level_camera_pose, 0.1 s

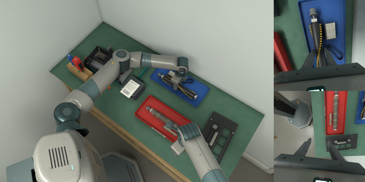R 138 1032 201, 0 100 0, 76 0 65, 72. L 184 1268 656, 1 100 0, 62 0 78, 41. Base. Camera 1297, -6 89 44, 100 7 0
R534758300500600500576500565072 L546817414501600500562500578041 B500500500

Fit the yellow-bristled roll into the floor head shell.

L546814414501600500562500578031
